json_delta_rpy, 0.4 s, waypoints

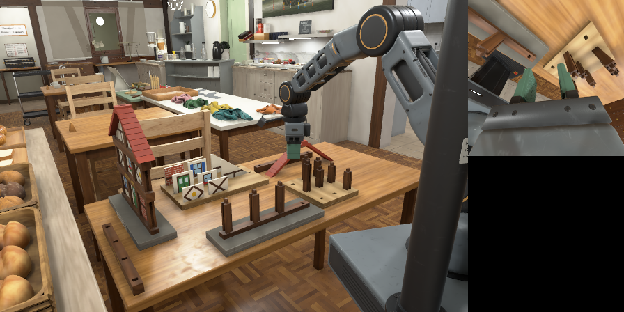R 532 152 179, 0 0 -100, 96 -29 0, 40. Base. Camera -402 496 521, 93 -16 -33, -18 -98 -4

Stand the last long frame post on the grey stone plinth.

{"arm": {"position": {"x": 69.4, "y": -50.9, "z": -0.6}, "rotation": {"roll": 0.0, "pitch": -0.1, "yaw": -27.0}}}
